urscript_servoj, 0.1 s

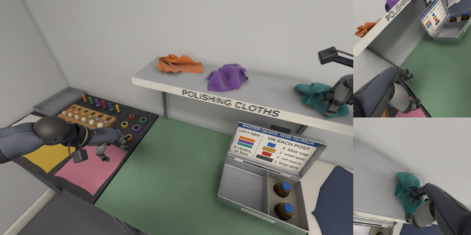R joints -6 114 14 118 73 -73 78, 482 -443 436, 7 -6 -100, 78 -62 9, 29, tips 15 25 124, 24 69 125, 6 69 125, -10 40 66, -21 39 60. L joints 80 73 -92 124 76 -45 9, 455 224 242, 0 -1 -100, -71 70 -1, 46, tips 15 -16 124, 23 -77 126, 6 -78 125, -10 -40 66, -22 -40 59. Torso joints 804. Head 0 43. Camera 133 0 721, 73 0 -68, 0 -100 0
servoj([-0.1071, 1.9826, 0.2487, 2.0633, 1.2754, -1.2784, 1.3612]) # right
rq_move(178) # right
set_thumb([0.015, 0.025, 0.124]) # right
set_index([0.024, 0.069, 0.125]) # right
set_middle([0.006, 0.069, 0.125]) # right
set_ring([-0.010, 0.040, 0.066]) # right
set_little([-0.021, 0.039, 0.060]) # right
servoj([1.3899, 1.2757, -1.6013, 2.1558, 1.3185, -0.7849, 0.1599]) # left
rq_move(132) # left
set_thumb([0.015, -0.016, 0.124]) # left
set_index([0.023, -0.077, 0.126]) # left
set_middle([0.006, -0.078, 0.125]) # left
set_ring([-0.010, -0.040, 0.066]) # left
set_little([-0.022, -0.040, 0.059]) # left
set_torso([0.804])
set_head([0.0001, 0.7498])

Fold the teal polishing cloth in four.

servoj([-0.1035, 1.9711, 0.2423, 2.0499, 1.2745, -1.2713, 1.3406]) # right
set_middle([0.006, 0.070, 0.126]) # right
servoj([1.3898, 1.2754, -1.6013, 2.1562, 1.3176, -0.7851, 0.1608]) # left
rq_move(133) # left
set_index([0.023, -0.077, 0.125]) # left
set_middle([0.006, -0.077, 0.125]) # left
set_ring([-0.010, -0.040, 0.065]) # left
set_little([-0.021, -0.039, 0.059]) # left
